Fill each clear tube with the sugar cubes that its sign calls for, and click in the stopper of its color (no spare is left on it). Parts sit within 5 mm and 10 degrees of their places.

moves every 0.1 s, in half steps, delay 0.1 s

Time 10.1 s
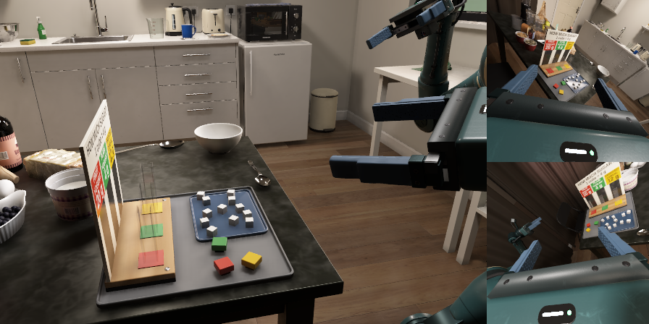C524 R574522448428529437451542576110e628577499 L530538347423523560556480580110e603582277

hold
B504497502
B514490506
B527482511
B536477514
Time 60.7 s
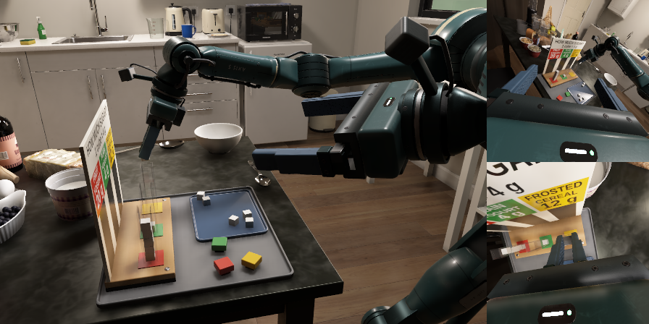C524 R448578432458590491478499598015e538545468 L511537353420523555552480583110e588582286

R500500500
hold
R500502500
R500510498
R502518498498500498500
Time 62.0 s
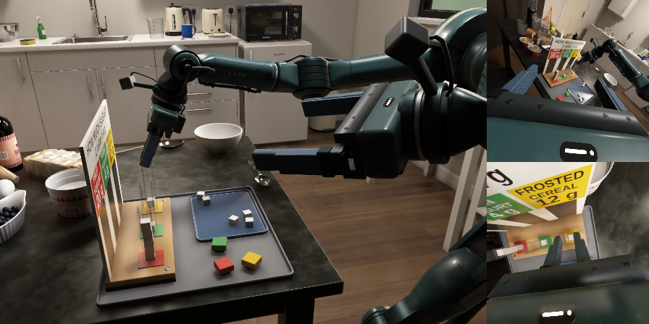C524 R448582432459591491478500598023e538546468 L511538353420523555552480583110e588582286

R520488500500508500500
R542480498500516500500
R567484491500524500500
R584494483502530500500
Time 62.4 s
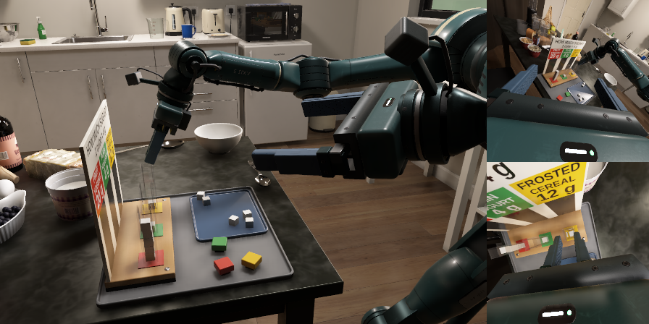C524 R453580432458591493485500599023e539547472 L511538353420523555552480583110e588582286

R591508478500532500500
R589520475500534500500e516534516
R587530475500534498500e514538503
R583538473500532498500
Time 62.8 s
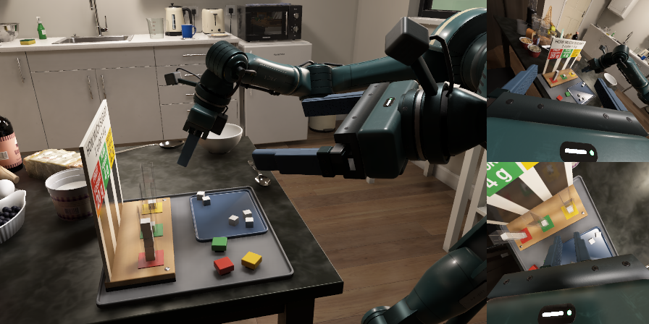C524 R472581428457590504508500600023e544553479 L512538353420523555552480583110e588582286

R579546472500532498500e508524499
R575556476500534500500e504506502
R562568483500534500500e502504500
R547576489500532498500e500506496
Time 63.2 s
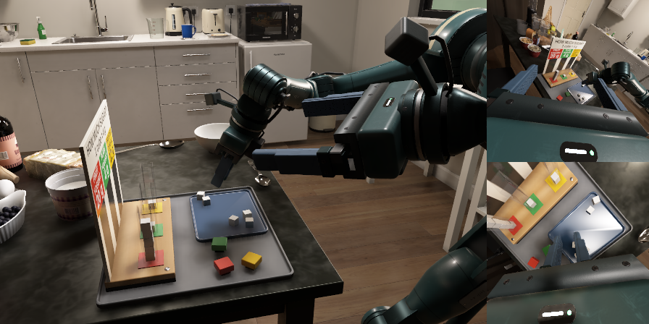C524 R489590422459590515533500595023e546558479 L511538353420523555552480583110e588582286

R525568497500526498500e499510492
R506552503500520500500
R498530504
R496512502
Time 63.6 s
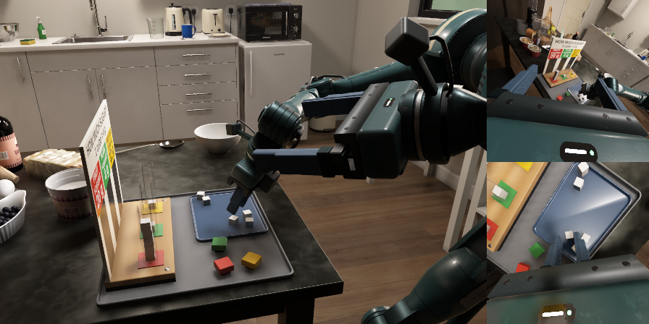C524 R496604421463590523551499586023e546561478 L511538353420523555552480583110e588582286

R498504502
hold
hold
hold
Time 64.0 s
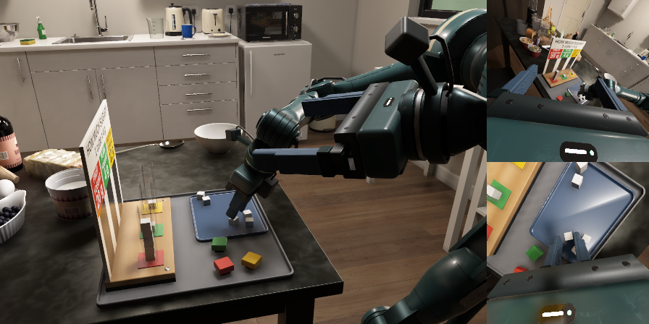C524 R495606422463590523552499586023e546561478 L511537353420523555552480583110e588582286

R493514505500502500500
R487528509500504498500
R489528509
R493518505
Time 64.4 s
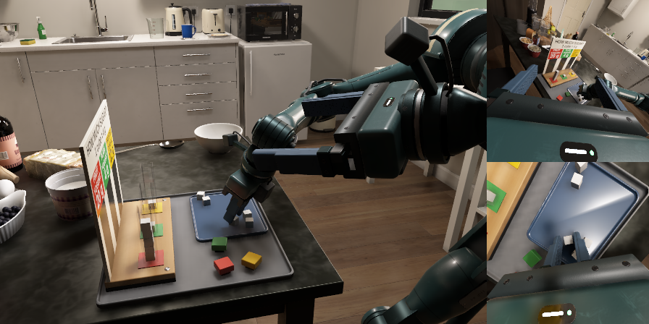C524 R494609423464590524553499585023e547562478 L511537353420523555552480583110e588582286

hold
hold
R500500500500500500490
hold
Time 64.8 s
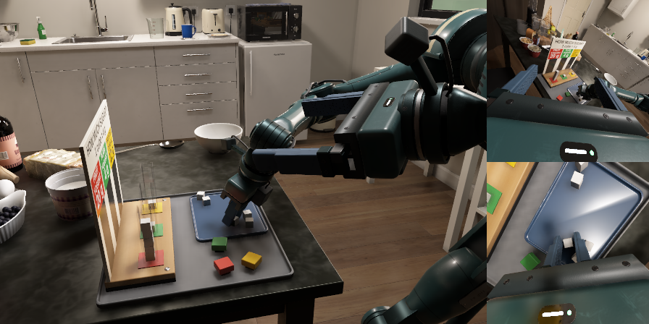C524 R493612424465590524553499585023e547563478 L511538353420523555552480583110e588582286

hold
hold
R498496500
R496476500500494502500
R492450499500486502500
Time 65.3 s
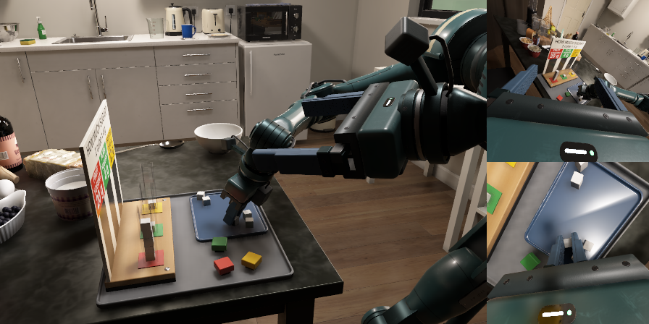C524 R493612424465590524553499585015e547563478 L511538353420523555552480583110e588582286

R477428504500478500500
R463418506500470498500
R451420511500466500500
R440426514498466500500
